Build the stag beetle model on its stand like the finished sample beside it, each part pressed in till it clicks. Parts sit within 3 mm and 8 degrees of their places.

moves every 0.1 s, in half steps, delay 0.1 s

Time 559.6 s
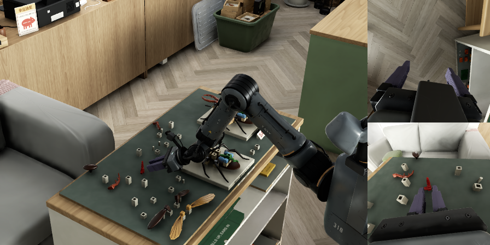C532 R477802652416549522524497597020e553696606 L551854482500600500446500584094e636828476

R494460503453514496500e510482476
R490482504436520497500e501498499
R492496506425524494500e499510521
R492502506421526490500e495516528
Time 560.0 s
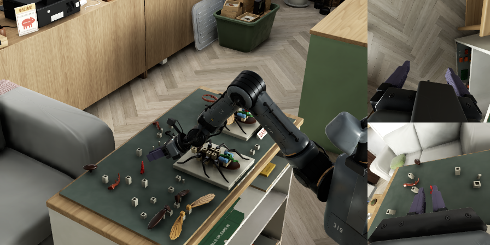C532 R476794652419558511535533588020e555695605 L550854482500600500446500584094e635829476

R492502506421528487500e493518533
R492502503422532483500e492522534
R492500503423532479500e501522545
R493500504426534473500e508524555
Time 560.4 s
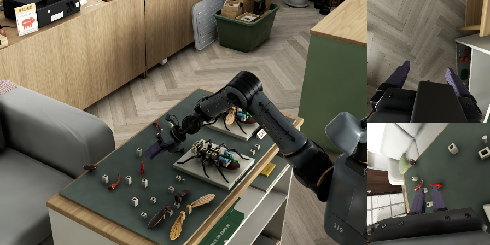C532 R474795653427567490557569545020e553699614 L550854482500600500446500584094e636828476

R493500507429536470500e502530552
R492498506430538466500e495540548
R493500504433538463500e494548550
R496500504437538459500e505550561
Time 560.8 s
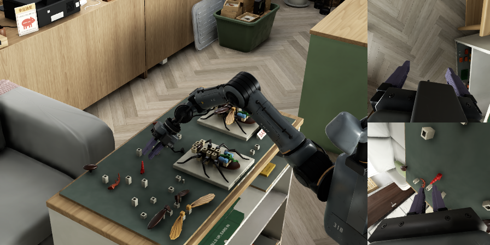C532 R473794655439573470578561489020e553708625 L550854482500600500446500584094e636828476

R494500506438538454500e511560569
R494500506441538454500e518572576
R494506506448536456500
R496528504466524469500
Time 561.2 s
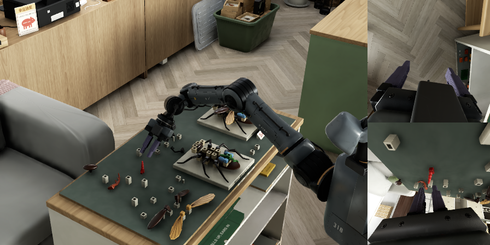C532 R471795656453574452583518447020e557723641 L550854482500600500446500584094e636829476

R499546501483512486500e496556524
R500534500494506494500e487532504
Re494508500
hold
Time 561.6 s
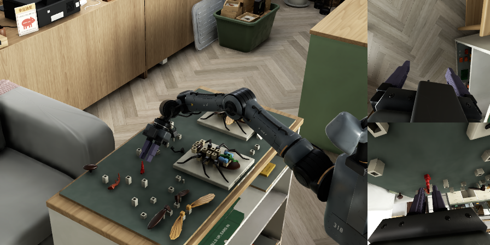C532 R471801656457573447579502438020e556731644 L550854482500600500446500584094e636828476

hold
R493512493497500500500
R484524485493498499500
R484526482
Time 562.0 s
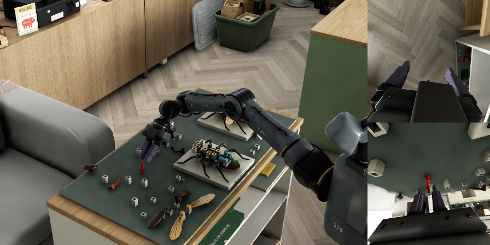C532 R470803655457572446579501438020e556734645 L550854482500600500446500584094e635828476

R486522483
R490516487
R494510492
hold
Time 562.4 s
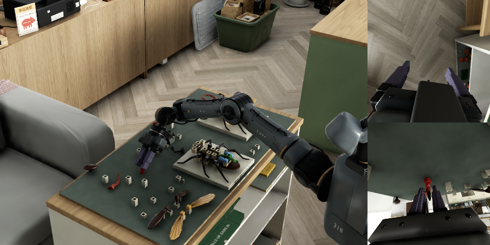C532 R467807652458572445579499439020e555736644 L550854482500600500446500584094e635828476

hold
hold
R500500500499500501480
hold
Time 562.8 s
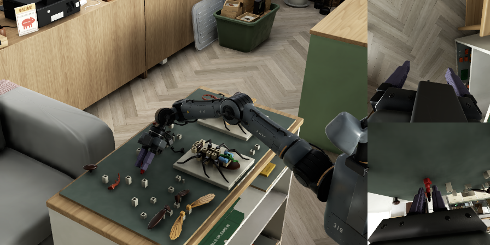C532 R467807652457571444579500439020e555736644 L550854482500600500446500584094e635828476

hold
hold
hold
hold
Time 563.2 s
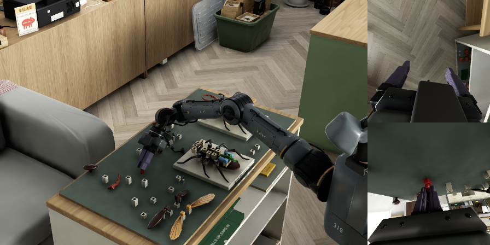C532 R467808652457571444579500439009e555736644 L550854482500600500446500584094e635828476

R500496500
R500488500
R499480501
R499474501
R500476500
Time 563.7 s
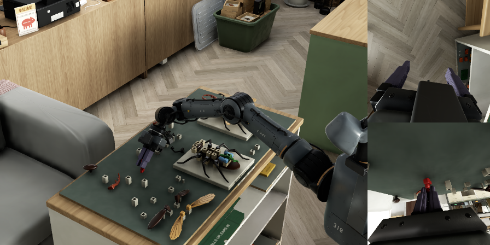C532 R467804652457571444579500439009e555734644 L550854482500600500446500584094e636828476

hold
hold
hold
hold
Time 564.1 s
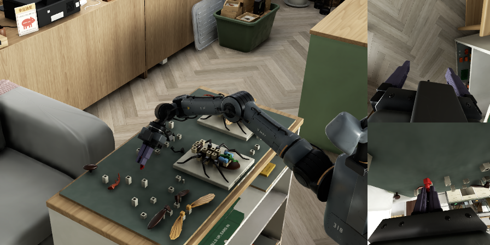C532 R467802652457571444579500439009e555733644 L550854482500600500446500584094e636828476

R500466497504502499500
R498440490510502496500
R493454473524504490500
R491490455538506484500
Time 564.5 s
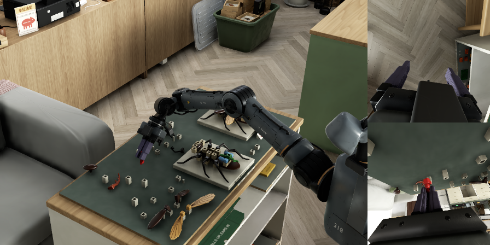C532 R467794649459577452578502437009e553721636 L550854483500600500446500584094e635828476

R491508441549508478500
R493514438552510475500
R495514439553510477500
R493512441553510477500
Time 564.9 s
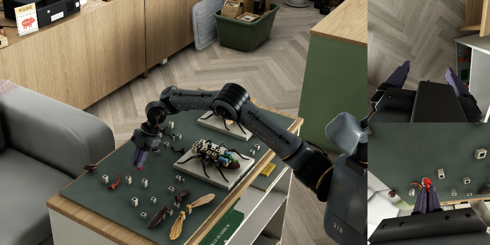C532 R465796636471595488575514435009e542707599 L550854482500600500446500584094e635828476

R492510439553510477500
R492508439553508477500
R492506439552508478500
R493506438552510478500
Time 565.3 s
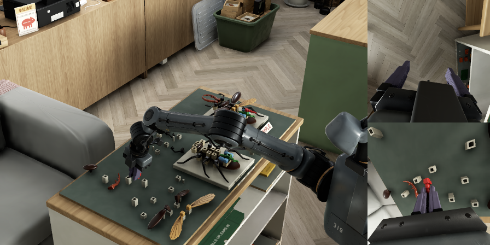C532 R463798623489595528574527438009e539713567 L550854482500600500446500584094e635828476

R493504438552510475500
R492502439552510475500
R492500439552508478500
R493504444549508481500
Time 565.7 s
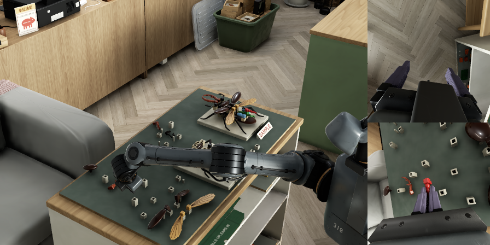C532 R462799609508577563575537446009e537728550 L550854482500600500446500584094e635828476

R497524460534506485500
R500540480517504491500
R500528494
hold
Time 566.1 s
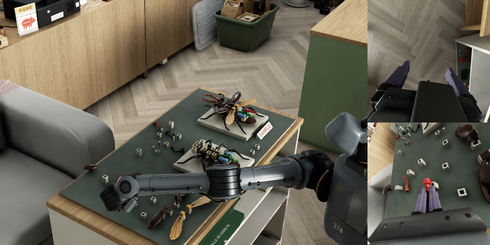C532 R461805603515564575577540450009e535740547 L550854482500600500446500584094e635828476

R499500501500500500500
hold
R500502500
R499506501501500501500
